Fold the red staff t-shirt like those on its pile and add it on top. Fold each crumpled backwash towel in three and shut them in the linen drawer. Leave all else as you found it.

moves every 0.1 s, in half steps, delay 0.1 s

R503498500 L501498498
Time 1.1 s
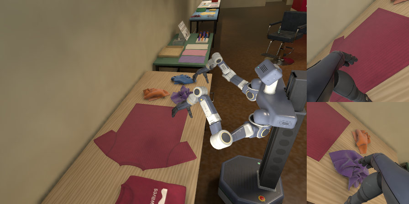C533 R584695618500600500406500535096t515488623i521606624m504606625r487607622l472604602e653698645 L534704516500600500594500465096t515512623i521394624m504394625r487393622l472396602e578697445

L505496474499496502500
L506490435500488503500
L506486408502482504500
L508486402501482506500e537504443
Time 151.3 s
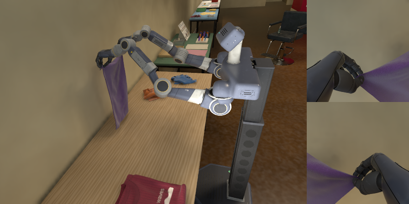C533 R434608588456589514415454526000t516543622i521558626m504556625r488551622l472553609e540623583 L415608528455588514584547474001t518458622i521442626m504443625r487449621l472447609e504623469

hold
hold
hold
hold
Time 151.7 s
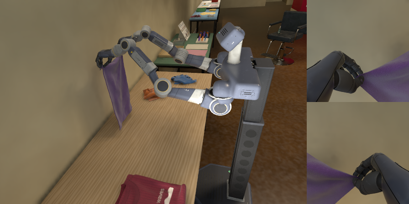C533 R434608588455588514416453526000t516543622i521558626m504556625r488551622l472553609e540623584 L415608527455588514584547474001t518458622i521442626m504443625r487449621l472447609e504623469

R507498498 L507498498
R508498499 L508498496
hold
hold
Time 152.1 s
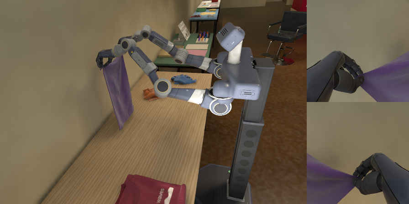C533 R434607587455588514416453526000t516543622i521558626m504556625r488551622l472553609e540624584 L416608527455588514584547474001t518458622i521442626m504443625r487449621l472447609e504623469

hold
hold
hold
hold
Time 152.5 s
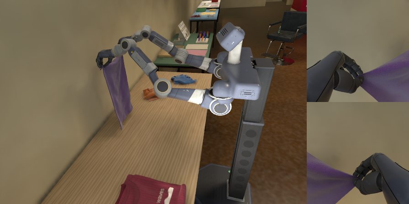C533 R434608588455588514416453526000t516543622i521558626m504556625r488551622l472553609e541624584 L416608527455588514584547474001t518458622i521442626m504443625r487449621l472447609e504623469

hold
hold
hold
hold
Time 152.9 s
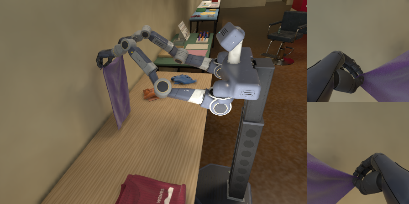C533 R434607588455588514416453526000t516543622i521558626m504556625r488551622l472553609e541624584 L416608527455588514584547474001t518458622i521442626m504443625r487449621l472447609e504623469

R523518492500500497500 L522518494501500498500
R540538487499500494500 L541536488498500496500
R545544486498500493500 L545544483498500493500
R546544485496500495500 L546544485498500493500
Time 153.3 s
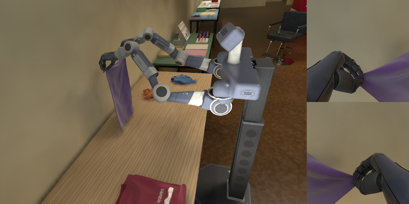C533 R439613586457589514415455526000t516543622i521558626m504556625r488551622l472553609e541629588 L421613526457589513585545473001t518458622i521442626m504443625r487449621l472447609e502628465

R548544486496500495500 L546544485498500493500
R547544487498500493500 L546544485498500493500e495538469
R545540486498500493500 L545540486499500494500e497534470
R546536485498500493500 L545536486499500494500e498528476
